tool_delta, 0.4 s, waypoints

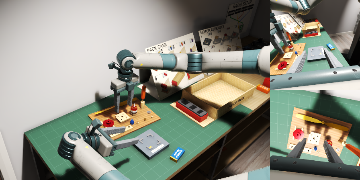R -22 750 974, -3 100 3, 74 0 67, 70. L 7 698 724, 71 37 60, 65 0 -76, 70. Base. Camera 835, 3 56 83, 100 -5 0

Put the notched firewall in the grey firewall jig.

R499496554500494509500 L500500500 B500500500
